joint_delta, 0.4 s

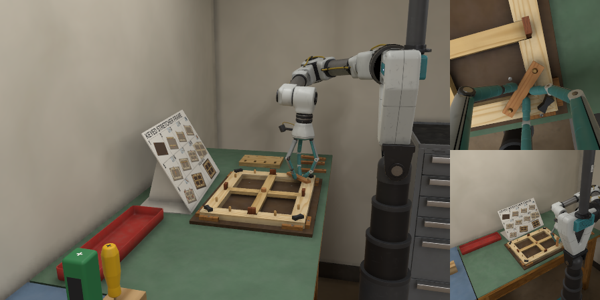R joints 83 49 -101 132 -108 80 38, 311 -121 45, 4 2 -100, -69 -72 -4, 20, tips 0 -22 199, 10 10 197, -11 9 198. Torso joints 418. Base. Camera 163 1333 556, 28 -92 -27, -96 -28 -2

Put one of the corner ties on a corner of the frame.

R498494498499496503505505t500497500i503501500m497502500 B500500500
